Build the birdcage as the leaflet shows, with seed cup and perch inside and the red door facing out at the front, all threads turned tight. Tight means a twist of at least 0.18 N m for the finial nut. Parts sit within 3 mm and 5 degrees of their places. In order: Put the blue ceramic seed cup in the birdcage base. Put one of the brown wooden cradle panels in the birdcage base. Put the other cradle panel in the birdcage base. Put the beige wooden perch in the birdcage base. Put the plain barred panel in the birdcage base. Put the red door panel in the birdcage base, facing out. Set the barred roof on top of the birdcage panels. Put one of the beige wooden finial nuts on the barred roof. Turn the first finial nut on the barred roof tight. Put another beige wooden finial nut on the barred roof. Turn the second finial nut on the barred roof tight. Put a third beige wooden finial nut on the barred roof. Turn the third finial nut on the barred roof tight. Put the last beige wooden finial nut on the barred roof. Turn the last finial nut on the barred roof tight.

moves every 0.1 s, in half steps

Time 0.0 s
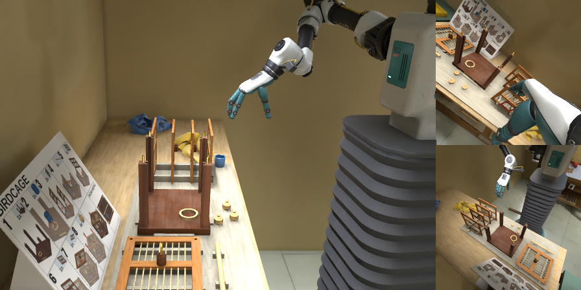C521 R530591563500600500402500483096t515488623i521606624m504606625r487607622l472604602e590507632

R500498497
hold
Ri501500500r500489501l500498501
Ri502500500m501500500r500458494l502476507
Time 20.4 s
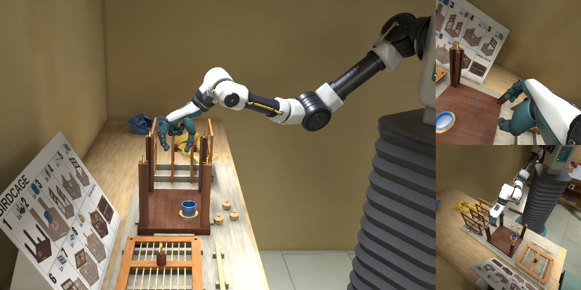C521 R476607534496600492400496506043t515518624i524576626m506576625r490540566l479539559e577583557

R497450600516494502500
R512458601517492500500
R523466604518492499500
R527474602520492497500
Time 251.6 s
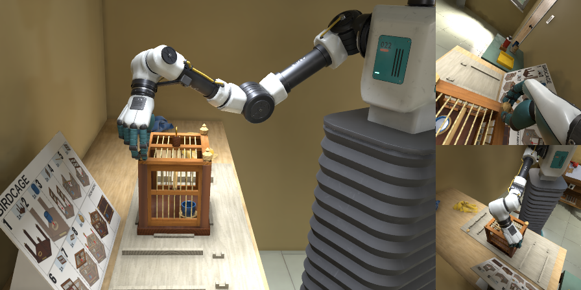C521 R459597488500600501479501402016t515532624i525563625m506563624r490540562l479540556e532575536

R503496497500610500500t504524490i497487495r500500497l500500498
R503496497500612500500t503522492i497488496m499490496r500501497l500500498
R503496497500612500500t503520493m500491497l500500498
R501496499501612501500t503519494i498490497m500492497r500501498l500501498
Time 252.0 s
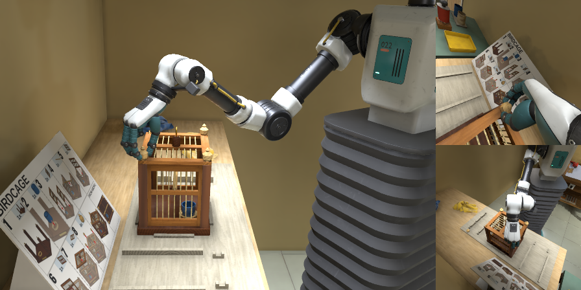C521 R460597487501600499417500444016t514531624i524563625m506563624r490541558l479540553e544585529

R501496499501612501500t503518494m500493497r500501498
R501496499503612500500t503517494i498491497m500494497l500501499
R501496499501612499500t502516495i498492498m500495498r500501499l500501499
R501496499503612500500t502517495m500494498r499501499
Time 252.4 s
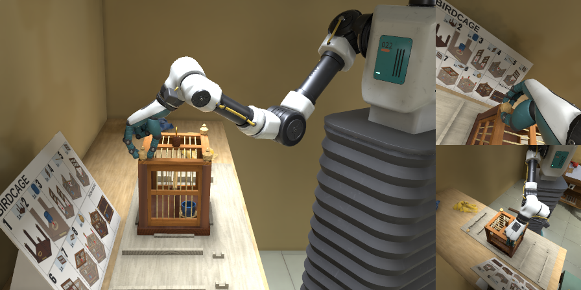C521 R460597487501600498402501519017t514531624i524563625m506563624r490542556l478541551e549582514

R503496500503610500500t503519493i498490497m500493497
R503496500501610499500i498491497
R501494501501602499500t504518494r500501500
R501494501501586499500t504519494
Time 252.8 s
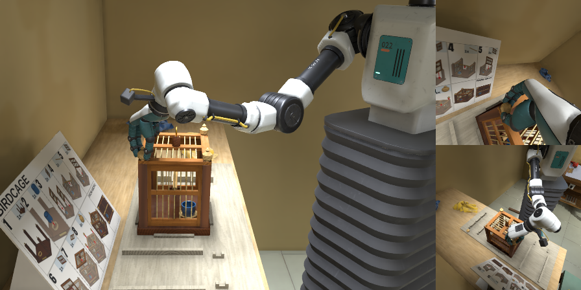C521 R459597487500600499441501581017t514531624i524562625m506563624r490543556l478542551e543569504

R503494500501574499500t504521493i498490497
R504494501501554499500m500492497
R503494503501528499500
hold
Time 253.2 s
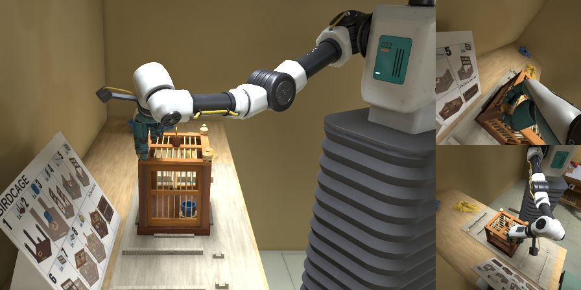C521 R459597487500600500475500597017t514531624i523562625m506563624r490543556l478542551e537555501

Rt504520493m500493497
hold
R503494503500498500500t502514496i499493498m500495498
R504494501500488500500t500504499i500498499m500499499
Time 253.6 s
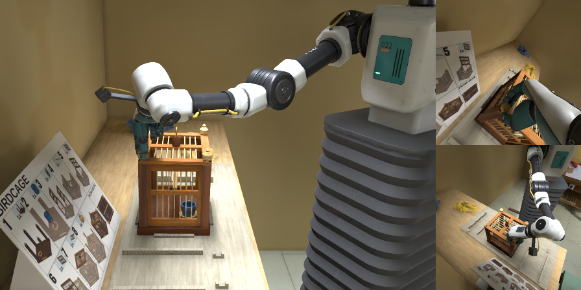C521 R459597487500600500476500597017t514531624i524562625m506563624r490543556l478542551e537555501

R503494500500474500500t500499500i500501500m500501500
R503496500500450500500t500497500i500504500m500504500
R503496500500428500500t500496500i500505500m500505500
R506498500500410500500i500504500
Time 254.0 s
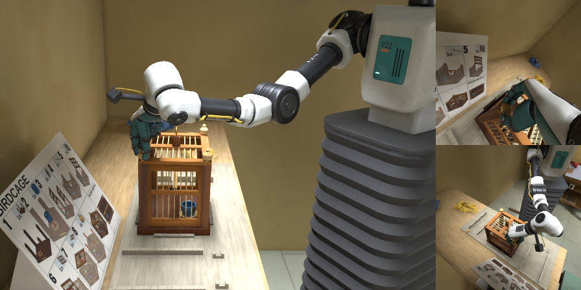C521 R459597487500600500447500585025t515526624i524566625m506566624r490543556l478542551e542566504

R506496500500400500500m500501500
R504496501500392500500i500501500r500499502l500499501
R503496500500388500500i500501500m500501501r500500504l501497503
R503496500501388501500t500499500i500501500r500499504l501498505
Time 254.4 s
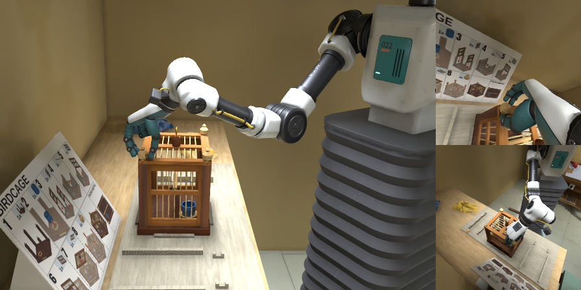C521 R460597487501600500404501528028t514525624i524568625m506568625r490542558l478540552e549581513

R501496499501390501500l500499503
R501496499500390500500r500497504l500500502
R501496499499388499500r500498504l500500502
R503496500499388499500r500499505
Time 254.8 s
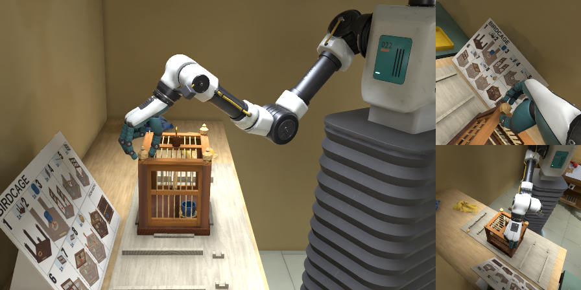C521 R459597487500600501412500453029t514524624i524569625m506569625r490540563l478539556e545585527

R504496501499390499500r500500502l501500502
R504496499499390499500r500500502l501500502
R504494499499388499500
R504494499499394499500l500500502
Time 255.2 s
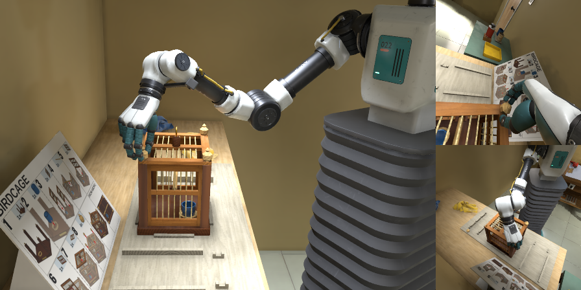C521 R459597487499600501471501404029t514524624i524569625m506569625r490540566l479539559e534577536

R503494500499406499500l500500501
R503496500499416499500
R503494500499444499500
R504494499499474499500
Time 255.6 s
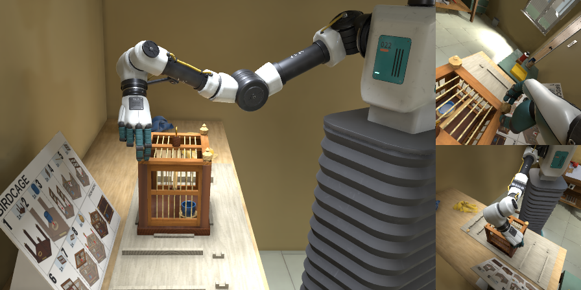C521 R459597487500600500526500404029t514524624i524569625m506569625r490540566l479539560e525562531

hold
hold
hold
R506498500t501509500i500491500m500490500
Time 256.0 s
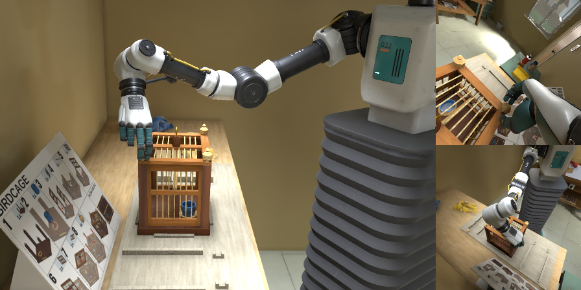C521 R459596487500600500529500404029t514524624i524569625m506569625r490540566l479539560e524561530

R506498500t501511500i500489500m500488500
R506498500t500509500i500492500m500495500
Rt501509497i499498498m500497497r500500499l500500499
R504500501t503523491i498493496m500491494r500500497l501500497
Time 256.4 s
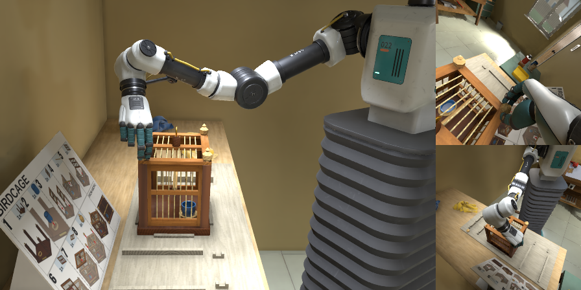C521 R460597487500600500529500404018t515530625i524562626m506564626r490540566l478539559e524562531

Rt504530486i497488494m500486492
Rt503523491i498490497m500488495r500500497l501501497
R506498497500502500500t503525490i498488496m500487494r500500497l501501497
R506498497500506500500t502521492i498490497m500489495r500500497
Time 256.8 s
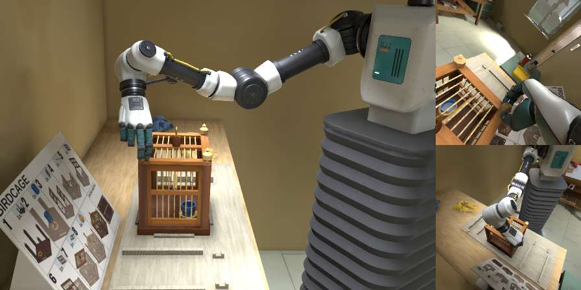C521 R459597488500600500528500404016t515532624i524562625m506563625r490540562l479540555e524562531

R504498499500514500500t503524491i498489497m499488495r500500497l500500498
R504498499500538500500t503527489i498488496m499486494r500500497l500500498
R504498499501562501500t504531486i498486495m499485493l500500498
R504498499501576501500t504532485i497485494m500485493r500501498l500501498
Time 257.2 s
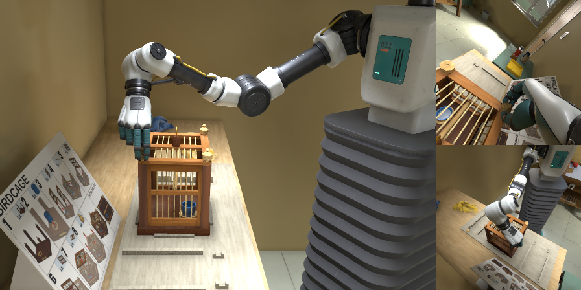C521 R460597488500600500505500400015t514532623i524562625m505563624r490540559l479540553e528569534

R504498499500578500500r500501498
R503496497499572501500
R503496497499562501500
R503496497500558500500r500501499l500501499
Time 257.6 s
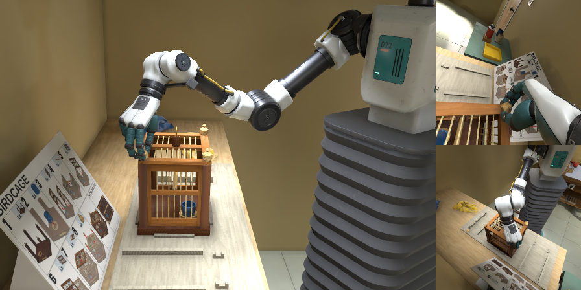C521 R460597488500600500457500410015t514532623i524562625m505563624r490540557l479541551e536580536

R503496497500558500500
R503496497501558501500
R503496497501556501500r499502499
R501496499501556501500
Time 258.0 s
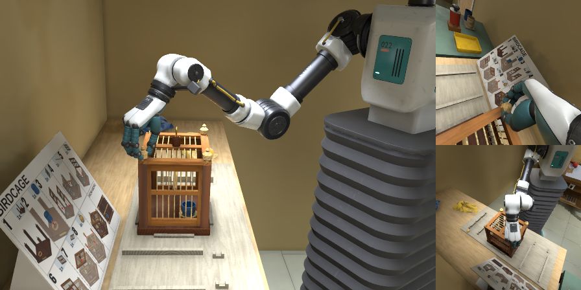C521 R460597487500600500425500433015t514532623i524562625m505563624r490542556l478542551e542584531

R501496499501554501500
R501496499501536501500
hold
hold
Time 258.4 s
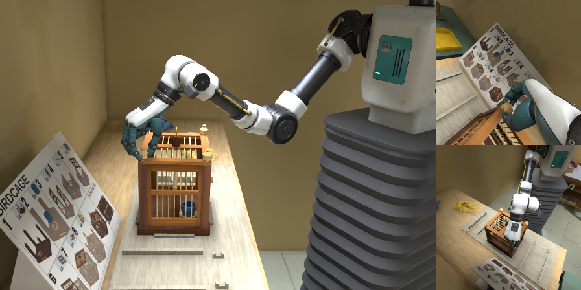C521 R460597487500600500411500454015t512532623i524562625m505563625r490543556l478542551e546585527

Rt508531485
R500496500
R500496500500510500500
R500496500500524500500
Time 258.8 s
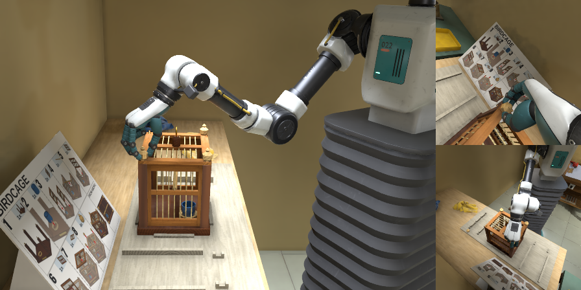C521 R460597487500600500410500456015t513532623i524562625m505563625r490543556l478542551e546585526

R500496500500536500500
R500496500501542501500
R500496500501536501500
hold
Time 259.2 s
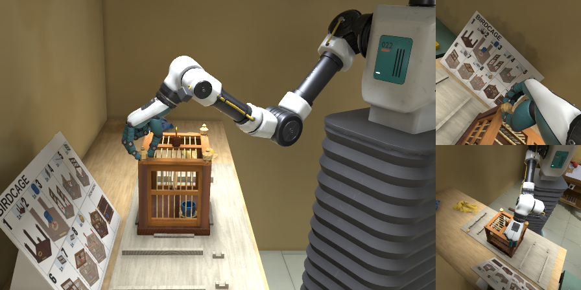C521 R460597487500600500402500479015t512532623i524562624m505563625r490543556l478542551e548585521

Rt510531486i497485494
hold
hold
R501496501500526500500
